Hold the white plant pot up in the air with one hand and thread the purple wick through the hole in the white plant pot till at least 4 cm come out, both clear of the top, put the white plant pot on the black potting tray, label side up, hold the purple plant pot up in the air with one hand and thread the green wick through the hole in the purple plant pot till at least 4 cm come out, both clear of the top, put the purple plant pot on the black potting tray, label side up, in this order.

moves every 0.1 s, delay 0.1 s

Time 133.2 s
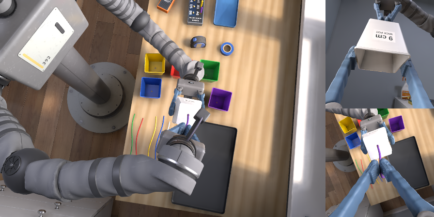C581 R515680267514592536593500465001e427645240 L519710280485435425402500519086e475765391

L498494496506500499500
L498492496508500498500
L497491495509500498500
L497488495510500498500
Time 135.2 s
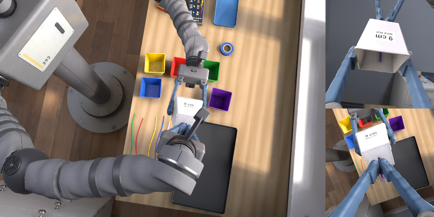C581 R515680267514592536593500465001e427645240 L518698277482472406402500519086e500742412

R501503497500500499500 L501503498501500500500
R502508494500499498500 L502507495502500500500
R504517487499499497500 L504516489505499499500
R506527480498498495500 L506524483507499499500
R508537472497497493500 L508533477509498498500
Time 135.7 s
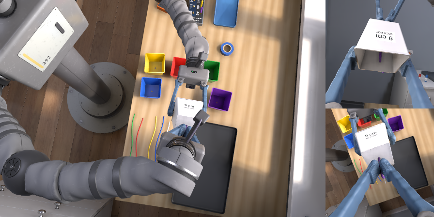C581 R516682265515592536594498465001e426647239 L518699276482473405402500519086e500742412

R510544466496497491500 L510539472511498498500
R511550462496497490500 L510544469513497498500
R511552461496497490500 L511546468513497498500
R511553461496496489500 L511547467514497498500
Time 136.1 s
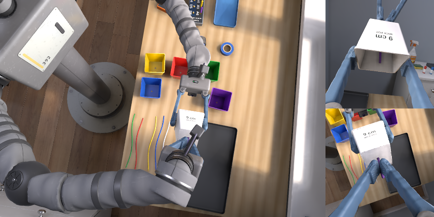C581 R519694256521592533594490468001e424654232 L521710268483483403401500517086e503740408

R512552461496496489500 L512547467514497498500
R511552461496496489500 L511546466514497498500
R512552460496497489500 L511546467514497498500
R511553460496497489500 L511546467514497498500
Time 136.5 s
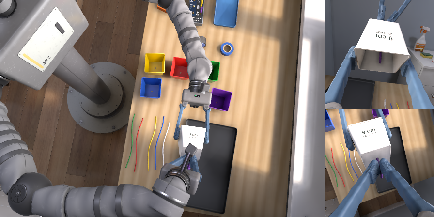C581 R522710244530590531594478473001e420664225 L524724258486497401401500514086e506736401

R512553460496497489500 L511545467514497498500
R511553460496497489500 L511545466514497498500
R511552460496497489500 L511545466514497498500
R511552459497497489500 L511545466513497498500
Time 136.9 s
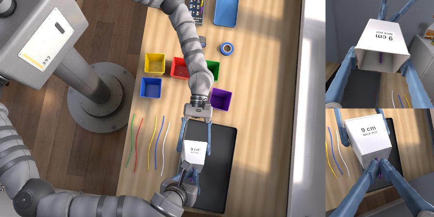C581 R526726232539588529592467477001e417676221 L527738248488511401401500512086e509732392

R511552460497497489500 L511545466513497498500
R511553461496497489500 L511545468514497498500
R511554463496497488500 L510545469515497499500
R509557468494499488500 L509546475516498499500
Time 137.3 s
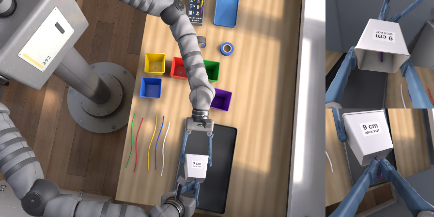C581 R529742220548584528588456481001e417687220 L531752237491525404400500509086e509729379

R508559475493500488500 L507547481518498499500
R505560483492502488500 L505547489519498498500
R504560490491504488500 L504547495520499498500
R502560497490505488500 L502547501521499498500
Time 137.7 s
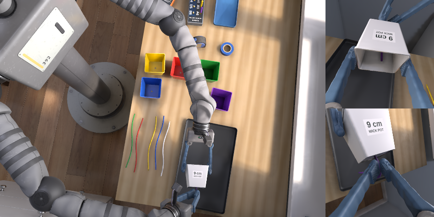C581 R532760211557579523582445486001e415699220 L533766230493541409400500508086e509724367

R502559502490506488500 L502545504521500498500
R501555505491506488500 L501542506520500498500
R500549505492506489500 L501538506518500498500
R500540505494505492500 L500531505514500499500
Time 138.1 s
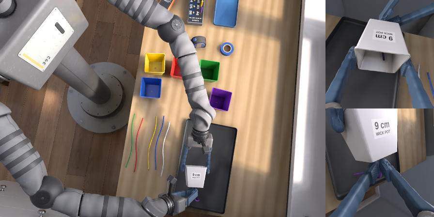C581 R533778210567573512574434488001e409711220 L533780231494560420400500507086e507719358

R500530504 L501524504509499499500
R501522503498502497500 L501518503
R500516503 L500514503
R500510502 L500510502501500500500
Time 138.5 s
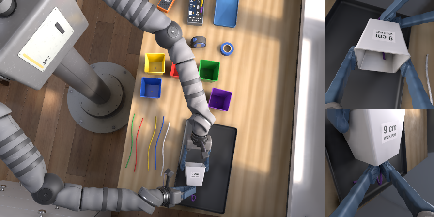C581 R533789211572569505569429488001e407718221 L533789232495569428400500507086e505718352

hold
hold
hold
hold
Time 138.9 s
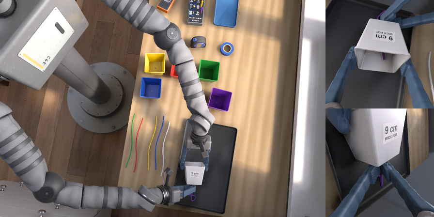C581 R533792212573568505568428488001e407720222 L533791233495569428400500507086e504719352

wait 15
R500500500500500500519 L500501500500500500521
hold
hold
hold
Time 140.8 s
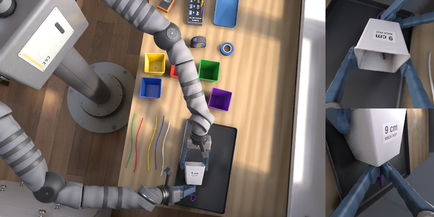C581 R533792212573568505568428488003e407720222 L533791233495569428400500507086e504719352

hold
hold
R499499499 L500498500
R495495498 L500495504
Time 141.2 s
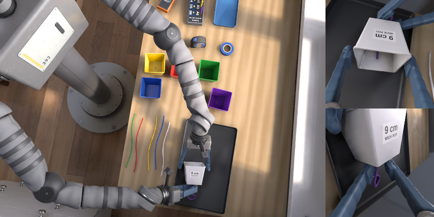C581 R533792212573568505568428488020e407720222 L533792233495569428400500507107e504719352

R489490497 L501490508
R480481495 L501482515
R473475494 L502477520
R472475492 L501476521
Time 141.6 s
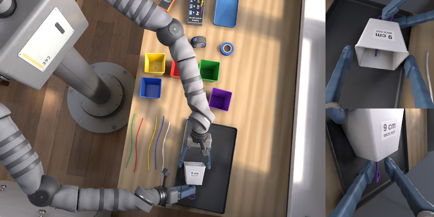C581 R529788211573568504568428488020e404718219 L534788235495569428400500507107e506718355

R476478494 L501480518
R484486496 L500487512
hold
hold
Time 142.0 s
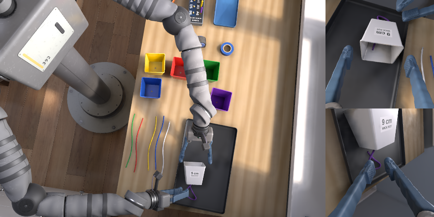C581 R522782209573568504568428488020e395714213 L534782241495569428400500507107e512713363

hold
hold
hold
R495498506501499502500 L502495504502502498500
R488496513502498504497 L504489510503505496500
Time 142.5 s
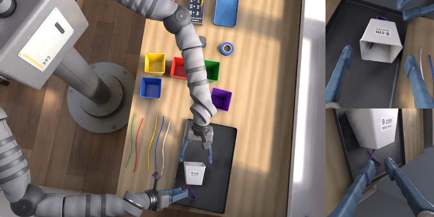C581 R522781209573568505568428488020e394713213 L534782241495569428400500507107e512713364

R479493523504496508500 L508478519506509492500
R471490531505495510500 L510469528508513489500e515463516
R467489536506495512500 L513462534510516486500
R464488539506494513500 L515461538511518485500
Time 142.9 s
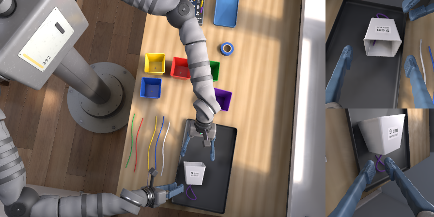C581 R516779215567573510574434488017e391710211 L536776247495574433402508516107e515707367

R463488540507494514500 L515464538512518485500
R462489540507494514496 L515469537513519484500
R462492541508494514500 L514475536513519484500
R461495541508493515500 L513481534513519484500
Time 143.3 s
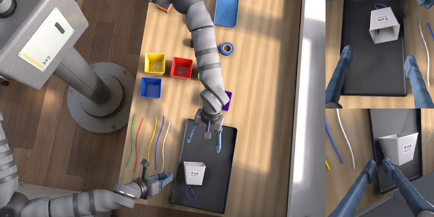C581 R504776227556581518583445488013e387704208 L541765258496582443409521536107e519694373

R461500542508493515500 L513489533512519484500
R461503541508493516500 L513495531512519484500
R461507541508493516500 L513499531512518484500
R462511541508493516500 L513502530513518484500
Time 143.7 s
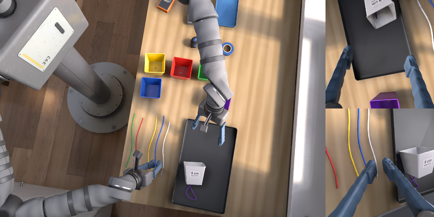C581 R493775240542586528591459490013e385701207 L545761268501589454423530556107e521685376

R462513540508492516500 L512502529513518484500
R463515540508492516500 L512503529513519484500
R463515539508493517500 L513502529512519484500
R463515539508493517500 L513502530512518484500
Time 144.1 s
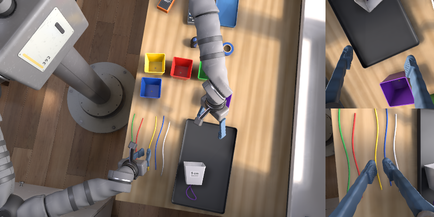C581 R481779252525589537597475495013e386701207 L548762277508593465441533574107e521679377

R462515539508493517500 L513502530512518484500
R463515538508493516500 L513502529512518484500
R468513534507494514500 L513503529512518484500
R474511527506495511500 L513502529512518484500
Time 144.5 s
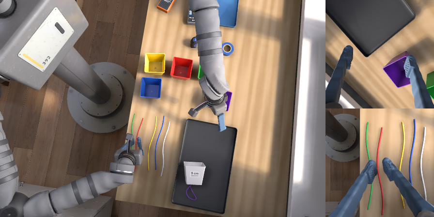C581 R470784264507589546600492500013e389703208 L553762286519595474463532587107e521674380

R483507517 L513503528512519484500
R491504509 L512503527512519484500
L512505526512519484500
L511506525512518484500
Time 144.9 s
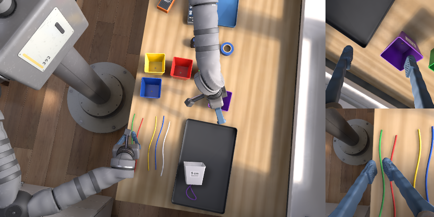C581 R465786269499587550600499504013e390704209 L556763295530593480486525596107e521670382

L511508523512518484500e500495505
L510509521512518483500e500499505
L509511519512518484500e501502504
L508512517511517484500e501505504
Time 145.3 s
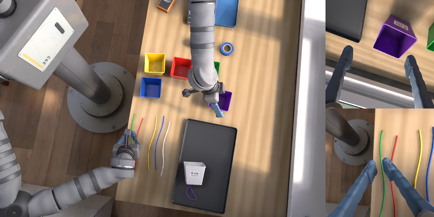C581 R464786269498587550600500504013e390705209 L560766302543589485509513599107e520668384

L506511514509514487500e502507504
L505509510507511490500e502508504
Le501506503
hold
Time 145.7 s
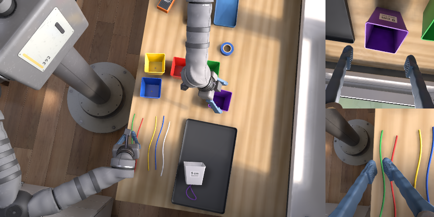C581 R464786269498587550600500504013e390705209 L562769306552584486524501597107e521669386

hold
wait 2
R501505501 L502505500
R501511503 L504511500
R501521505 L507520500
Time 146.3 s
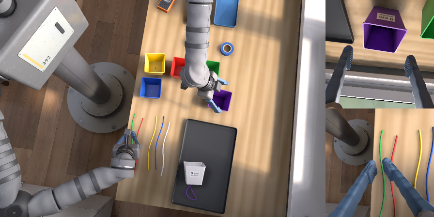C581 R464786269498587550600500504013e390705209 L562769306553583486526500597107e521670386

R501528506 L509527500
R501529505 L508531500
R501525503500500500500 L505532499
R500516501 L503528500
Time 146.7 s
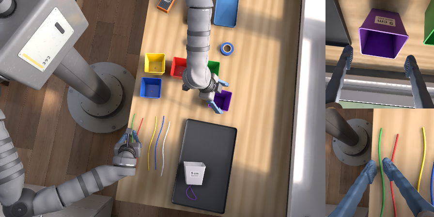C581 R465793271498587550600500504013e392709211 L564776306553584486526500597107e522675384

L501523500
R500503500 L500515500
L500508500
hold
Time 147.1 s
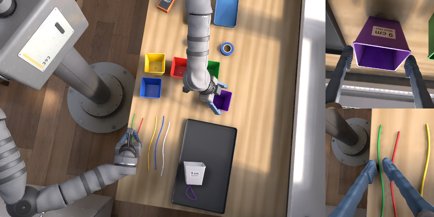C581 R465797271498587550600500504013e393711212 L565784306553584486526500597107e522681383

hold
hold
R500501500 L500500500500500500475
R500502500
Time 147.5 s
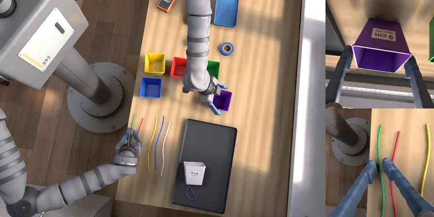C581 R465797271498587550600500504013e393711212 L565785306553583486526500597107e522681382

R500505500
R500506500
R500507500
R500507500
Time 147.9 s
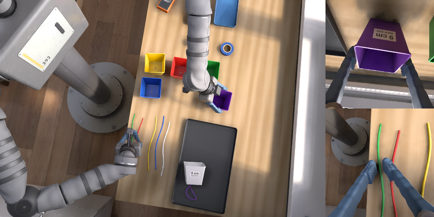C581 R465799271498587550600500504013e393711212 L565785306553583486526500597087e522681382

R500500500
L500500500500500500494
hold
L500500500
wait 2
R500502500
R500504500500500500494
R500504500500500500494
R500504500500500500494
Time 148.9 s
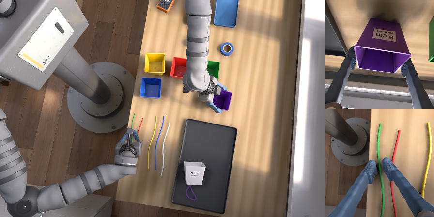C581 R465799271498587550600500504013e393711212 L565785306553583486526500597087e522681382

hold
R500503501500500500495
hold
hold
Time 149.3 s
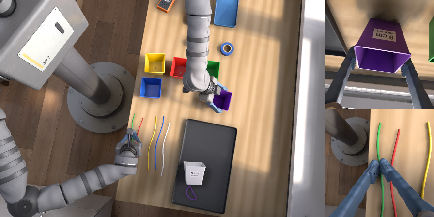C581 R465799271498587550600500504000e393712212 L565785306553583486526500597087e522681382

hold
R500498501 L500493500
R500494501 L500485500
R501486501 L500479500
R502479500 L500477500
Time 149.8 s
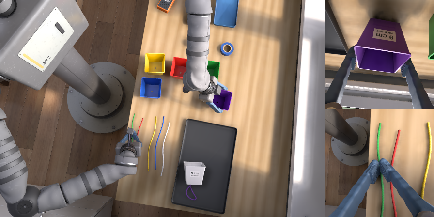C581 R465799271498587550600500504000e393711212 L565783306553583486526500597087e522680383

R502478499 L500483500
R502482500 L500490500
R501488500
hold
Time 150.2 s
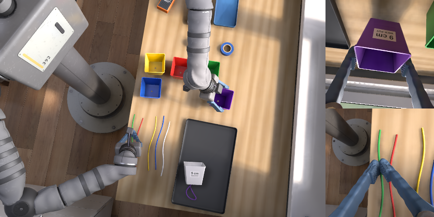C581 R466792271498587550600500504000e393708211 L565778306553583486526500597087e522676384

hold
hold
hold
R501496499 L500492500500500500490
R501492499 L499481500499500501500
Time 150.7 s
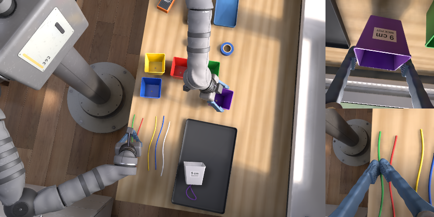C581 R466791271498587550600500504000e393708211 L565778306553583486526500597087e522676384

R501483498 L498464500496499506500
R502474497 L496451499493497511500
R504463496 L494443498490496517500
R506454495 L491443496488495520500
